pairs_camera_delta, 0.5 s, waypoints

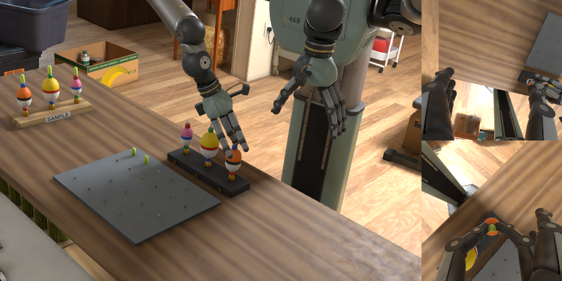R 66 -9 1494, 43 81 40, 3 43 -90, 6, tips 0 -12 145, 23 82 144, 0 12 147, -23 78 145. L 210 -49 1200, -8 88 47, -82 -32 47, 126, tips 0 76 145, 23 -74 147, 0 -74 147, -23 -74 147. Base. Camera 844, 8 -88 -46

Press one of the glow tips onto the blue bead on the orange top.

R: position x=+0 y=-3 z=-2 rotation rx=+0.4 ry=+0.0 rz=+0.3 grip=-6 thumb thumb_x=+0 thumb_y=+15 thumb_z=-7 index index_x=+0 index_y=+0 index_z=+0 middle middle_x=+0 middle_y=-24 middle_z=-12 ring ring_x=+0 ring_y=+0 ring_z=+0 | L: position x=-1 y=+1 z=-1 rotation rx=+0.1 ry=+0.0 rz=+0.0 | base forward=+0 left=+0 turn_left=+0.0
